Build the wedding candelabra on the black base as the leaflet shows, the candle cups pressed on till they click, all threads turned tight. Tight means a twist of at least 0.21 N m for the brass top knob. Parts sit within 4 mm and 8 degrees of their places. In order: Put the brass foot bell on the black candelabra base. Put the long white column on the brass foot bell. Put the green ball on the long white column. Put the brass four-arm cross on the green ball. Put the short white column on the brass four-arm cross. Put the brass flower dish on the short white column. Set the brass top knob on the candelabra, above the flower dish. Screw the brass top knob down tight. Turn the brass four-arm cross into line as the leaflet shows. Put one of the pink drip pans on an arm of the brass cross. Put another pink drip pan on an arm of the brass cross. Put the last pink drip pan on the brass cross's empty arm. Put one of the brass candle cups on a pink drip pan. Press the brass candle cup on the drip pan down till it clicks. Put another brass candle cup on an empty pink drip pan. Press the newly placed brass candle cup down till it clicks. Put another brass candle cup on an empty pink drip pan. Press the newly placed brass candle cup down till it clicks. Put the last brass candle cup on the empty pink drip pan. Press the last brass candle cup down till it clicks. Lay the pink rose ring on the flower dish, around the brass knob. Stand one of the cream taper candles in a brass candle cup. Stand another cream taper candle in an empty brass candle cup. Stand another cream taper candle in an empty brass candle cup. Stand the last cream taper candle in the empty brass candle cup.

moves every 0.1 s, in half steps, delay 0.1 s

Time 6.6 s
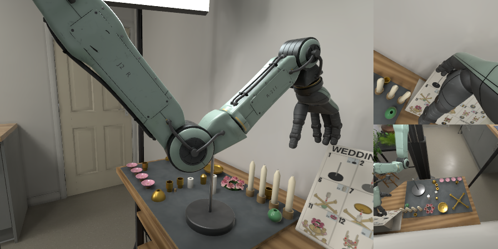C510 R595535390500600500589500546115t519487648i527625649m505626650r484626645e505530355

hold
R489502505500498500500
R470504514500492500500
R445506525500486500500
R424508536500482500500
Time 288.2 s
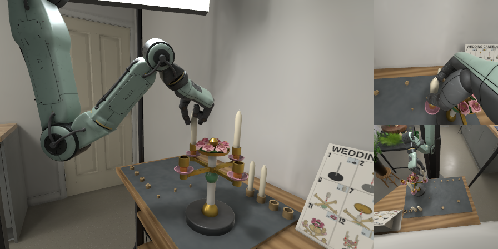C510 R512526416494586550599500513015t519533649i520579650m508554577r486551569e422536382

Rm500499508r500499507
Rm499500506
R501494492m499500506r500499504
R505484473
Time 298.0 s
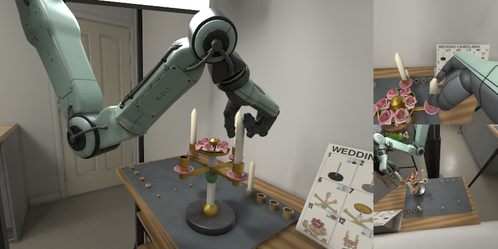C510 R540526371494587549599500513016t520532649i520582650m508552585r487549576e450528364

Rm500500503r500500502
hold
Rm500500502r500500501
hold
R499486506
R498464514
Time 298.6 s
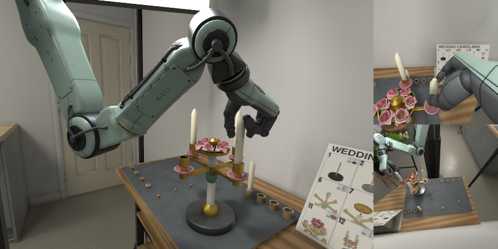C510 R540526371494587549599500513016t520532649i520581650m508553589r487549580e450528364

R499444520
R497434525
R503438538502506500500t500497500i500502500
R509452555504516499500
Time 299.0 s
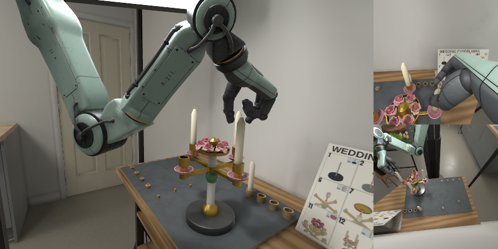C510 R539515375494587549599500513016t520532649i520581650m508553589r487549580e455525363

R516468575504524498500
R519482588503532496500
R522488594505534495500
R522490594505534495500
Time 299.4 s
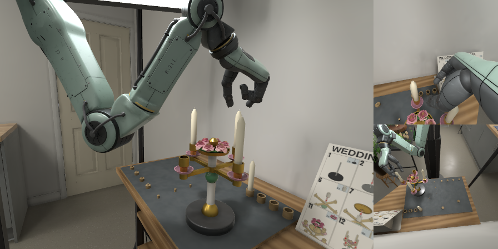C510 R543507390504586551600498495020t520529649i520583650m508553589r487549580e456526371

R524490592505534495500
R524490592505534495500
R524492592505536495500
R522496590505536495500
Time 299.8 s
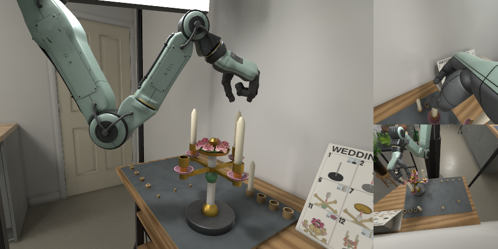C510 R549504411521583552595496469020t520529649i520583650m508553589r487549580e454528384

R516508581505534495500
R511522569505534495500
R503542554505534495500
R497558541505534495500
